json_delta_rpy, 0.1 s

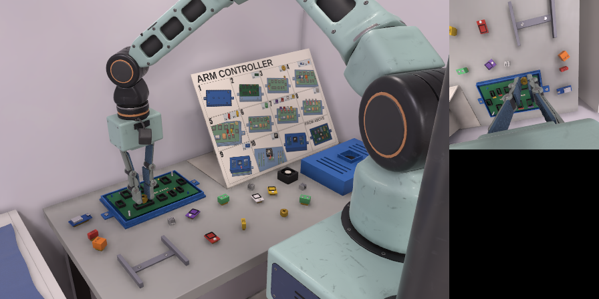R 570 106 79, -1 0 -100, -6 100 0, 17. Base. Camera -210 449 598, 72 -52 -45, -59 -81 -1

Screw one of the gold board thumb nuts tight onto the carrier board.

{"arm": {"position": {"x": 6.2, "y": 8.2, "z": -1.7}, "rotation": {"roll": -0.1, "pitch": 0.1, "yaw": 6.4}, "grip": 0.00}}
